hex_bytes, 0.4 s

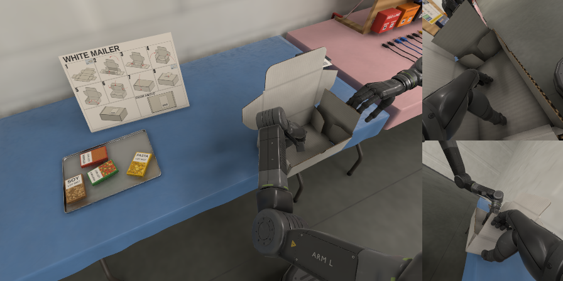R 458 566 539, -49 83 -28, -81 -55 -19, 67, tips 15 6 124, 21 88 125, 4 88 125, -12 88 122, -27 91 109. L 242 678 501, 1 100 1, -86 2 -51, 94, tips 15 8 124, 20 -99 126, 4 -102 124, -12 -105 121, -28 -100 104. Base. Camera 1454, -5 77 63, 100 6 0

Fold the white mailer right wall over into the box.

7EA9349716817996244E78008008008008008008008008008008008008008008007FB80180380080080000B800800800800800800800800800800800800800800800800800800
